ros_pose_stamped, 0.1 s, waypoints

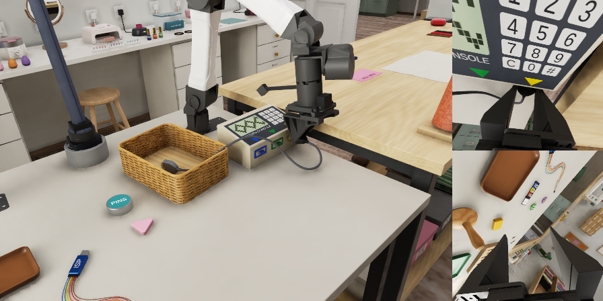R 291 -324 126, 78 16 -61, 28 78 56, 75. L 328 419 42, 15 1 -99, -6 100 0, 31. Camera 844 -187 448, -70 52 -49, 61 79 -4
right_pose: {position: {x: 0.2909, y: -0.3242, z: 0.1256}, orientation: {x: 0.255, y: 0.860, z: 0.208, w: 0.389}}
right_gripper: {position: 0.0750}
left_pose: {position: {x: 0.3282, y: 0.4188, z: 0.0417}, orientation: {x: -0.028, y: 0.997, z: 0.004, w: 0.077}}
left_gripper: {position: 0.0311}

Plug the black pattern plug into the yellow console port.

left_pose: {position: {x: 0.3293, y: 0.4156, z: 0.0417}, orientation: {x: -0.028, y: 0.997, z: 0.004, w: 0.077}}
left_gripper: {position: 0.0481}
